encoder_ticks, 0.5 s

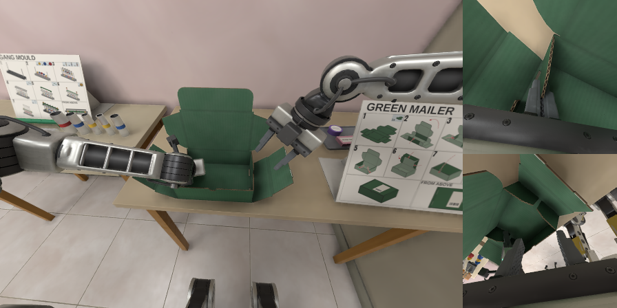R joints 111 44 -109 116 -70 58 -77, 393 -79 169, 3 40 -92, -62 -71 -33, 55. L joints 79 41 -109 120 -148 82 -73, 450 168 24, 59 17 -79, 25 -97 -1, 2. Torso joints 378. Base. Head 3 46. Camera 118 3 453, 70 4 -71, 5 -100 0
3308,2553,807,3363,1254,2707,1174,55,2952,2513,808,3417,360,2979,1218,2,378,0,0,2048,2081,2569

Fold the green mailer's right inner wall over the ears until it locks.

3300,2695,768,3361,1120,2757,740,55,2935,2515,798,3398,345,2946,1220,0,377,0,0,2048,2082,2568
